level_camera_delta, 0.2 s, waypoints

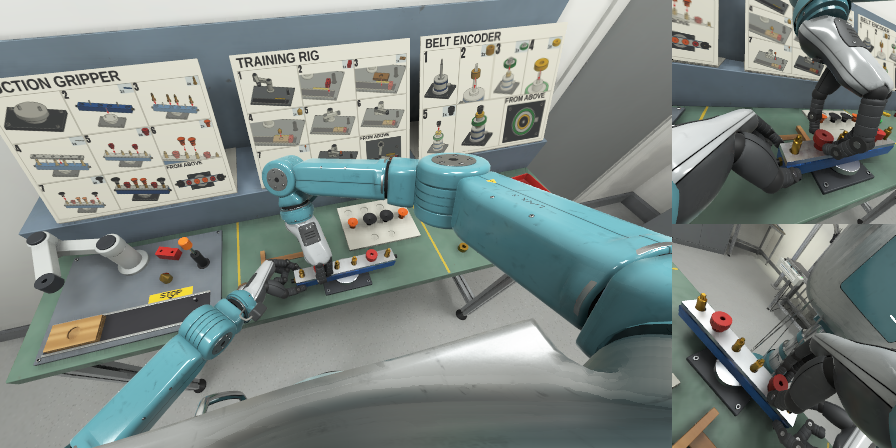R -37 530 262, 0 100 0, 40 0 -92, 23, tips 15 27 125, 21 66 126, 5 65 125. L -86 570 248, 76 62 20, 25 0 -97, 17, tips 15 -25 124, 14 -69 125, 6 -45 63. Base. Head -14 54. Camera 615, 0 81 58, 100 0 0

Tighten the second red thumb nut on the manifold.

R500500500500554501482t501515496i500491498m500497499 L500499500500500500485t502465485i507536484m500500500 B499500500 E498499
